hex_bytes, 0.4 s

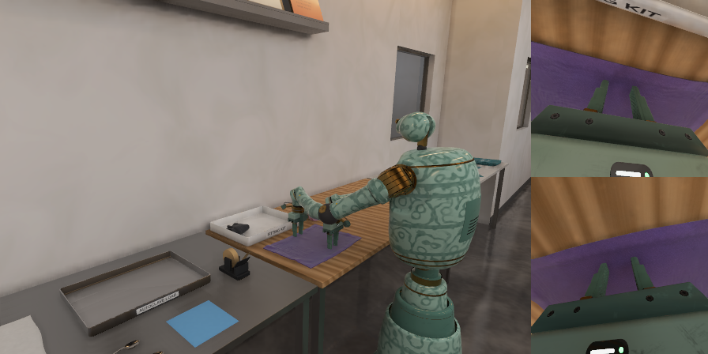R 319 676 1501, 0 100 0, -68 0 -73, 40. L 166 677 1653, 0 100 0, 69 0 72, 39. Base. Camera 706, 0 22 98, 100 1 0

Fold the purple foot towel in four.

7FB7F983B800800800A227F7802850800800800A61800800800
